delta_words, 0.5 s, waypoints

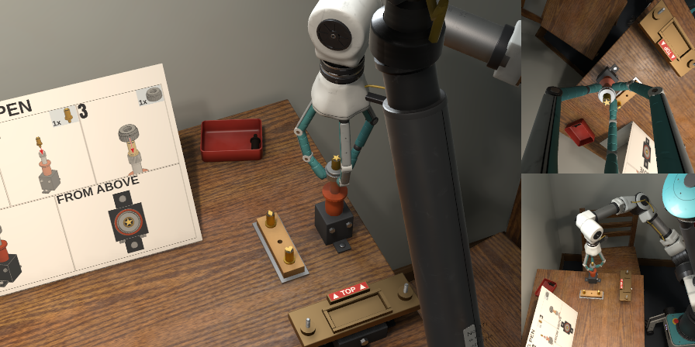R 83 984 896, 0 100 0, -81 0 -58, 26, tips 0 -20 199, 16 5 198, -11 19 198. Base. Camera 1134, -3 74 67, 100 4 0

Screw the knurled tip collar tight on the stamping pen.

R left 1 away 4 cw 3 close 15t500507498i486507498m506486497 B500500500
